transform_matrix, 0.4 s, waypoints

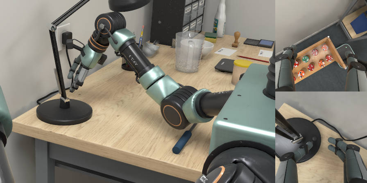R 690 -439 82, 51 -2 -86, 45 -85 29, 41, tips 0 -32 145, 12 26 146, -12 26 146. L 400 369 216, 33 -20 -92, -53 -85 -1, 126, tips 0 75 145, 12 -74 147, -12 -74 147. Camera 33 702 570, 34 -87 -36, -92 -38 7
right matrix: 0.733 0.446 0.513 0.690 0.530 -0.848 -0.022 -0.439 0.425 0.288 -0.858 0.082; gripper: 0.041; thumb: 0.000 -0.032 0.145; index: 0.012 0.026 0.146; middle: -0.012 0.026 0.146
left matrix: 0.780 -0.534 0.328 0.400 -0.496 -0.846 -0.196 0.369 0.382 -0.009 -0.924 0.216; gripper: 0.126; thumb: 0.000 0.075 0.145; index: 0.012 -0.074 0.147; middle: -0.012 -0.074 0.147

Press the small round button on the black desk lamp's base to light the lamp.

right matrix: 0.736 0.447 0.508 0.695 0.527 -0.849 -0.016 -0.440 0.425 0.280 -0.861 0.070; gripper: 0.040; thumb: 0.000 -0.029 0.146; index: 0.012 0.028 0.147; middle: -0.012 0.028 0.147
left matrix: 0.779 -0.534 0.329 0.400 -0.496 -0.846 -0.196 0.369 0.383 -0.010 -0.924 0.216
